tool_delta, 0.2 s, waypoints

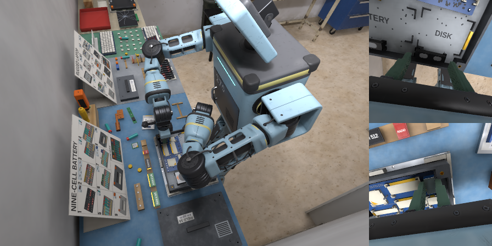R -66 933 576, -1 100 0, -29 0 96, 20. L 114 913 583, -1 100 0, -28 0 96, 76. Base. Camera 988, 4 81 59, 100 -5 0

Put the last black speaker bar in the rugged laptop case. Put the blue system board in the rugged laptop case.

R500500504500500499480 L500500500500500498500 B500500500
